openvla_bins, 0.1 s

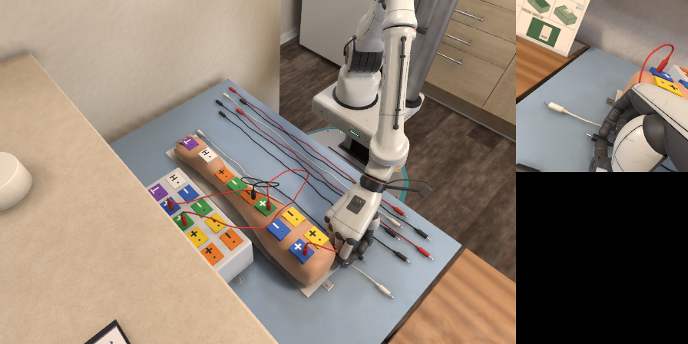R 258 222 911, 14 78 60, -77 47 -43, 0, tips 25 52 154, 26 80 157, 9 61 105, -14 57 94, -30 56 84. Base. Camera 860, -3 -62 -79

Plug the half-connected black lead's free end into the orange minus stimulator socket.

128 128 128 128 128 128 1 128 131 127 129 125 127 128 128 126 128 128 126 128 128 126 128 128 128
